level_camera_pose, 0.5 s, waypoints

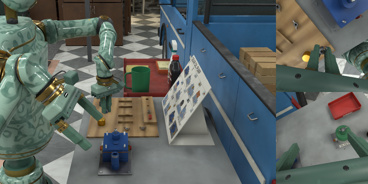R -110 418 719, 68 73 0, -12 12 -99, 110. L -125 633 1250, 1 100 1, -76 1 -65, 13. Base. Camera 763, 0 40 92, 100 -1 0
R473604430568573500488512401110 L469658563501600501424501435013 B500500500

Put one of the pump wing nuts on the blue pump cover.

R473605430 L470659546501600501510500400000
